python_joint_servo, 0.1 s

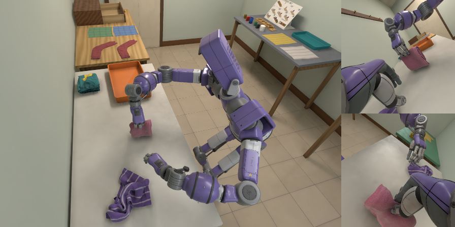R joints 114 33 -73 79 99 -83 -45, 564 -97 134, 0 -19 -98, -1 98 -19, 3, tips 16 31 126, 21 49 125, 7 48 126, -13 47 122. L joints 81 60 -52 99 118 -43 -54, 545 152 107, 19 -42 -89, -37 80 -46, 30, tips 15 -24 125, 21 -69 126, 4 -70 125, -12 -69 122. Torso joints 345. Base. Camera 657 694 1034, -23 -66 -71, -96 28 5
right.servo_j([1.983, 0.576, -1.268, 1.384, 1.724, -1.444, -0.794])
right.gripper.move(0.003)
right.move_thumb(0.016, 0.031, 0.126)
right.move_index(0.021, 0.049, 0.125)
right.move_middle(0.007, 0.048, 0.126)
right.move_ring(-0.013, 0.047, 0.122)
left.servo_j([1.408, 1.054, -0.916, 1.732, 2.057, -0.750, -0.934])
left.gripper.move(0.030)
left.move_thumb(0.015, -0.024, 0.125)
left.move_index(0.021, -0.069, 0.126)
left.move_middle(0.004, -0.070, 0.125)
left.move_ring(-0.012, -0.069, 0.122)
torso.move(0.345)
base.move(0.000, 0.000, 0.000)

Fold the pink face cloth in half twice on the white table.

right.servo_j([1.987, 0.616, -1.236, 1.380, 1.760, -1.471, -0.832])
right.gripper.move(0.000)
right.move_thumb(0.020, 0.070, 0.108)
right.move_index(0.018, 0.028, 0.114)
right.move_middle(0.005, 0.037, 0.120)
left.move_thumb(0.015, -0.025, 0.125)
left.move_index(0.021, -0.069, 0.125)
left.move_ring(-0.012, -0.070, 0.122)
